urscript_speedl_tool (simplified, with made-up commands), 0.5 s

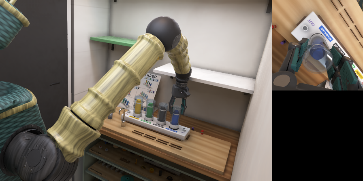R 278 495 1143, 0 100 1, -100 0 -6, 53. Base. Camera 1479, 3 33 94, 100 -9 0

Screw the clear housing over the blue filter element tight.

speedl(in_tool([0.000, -0.001, 0.001, 0.00, 0.00, 0.23]), a=5)
rq_move(111)
set_base([0.000, 0.000, 0.000])
